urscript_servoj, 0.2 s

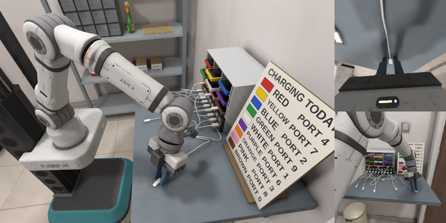R joints 25 29 91 -20 70 121, 514 -295 15, -26 -24 -94, 67 -74 0, 19. Torso joints 321. Camera 559 -555 508, -3 75 -66, 100 0 -5
servoj([0.4422, 0.5020, 1.5864, -0.3559, 1.2154, 2.1174])
rq_move(211)
set_torso([0.321])

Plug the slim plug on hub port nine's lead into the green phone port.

rq_move(255)
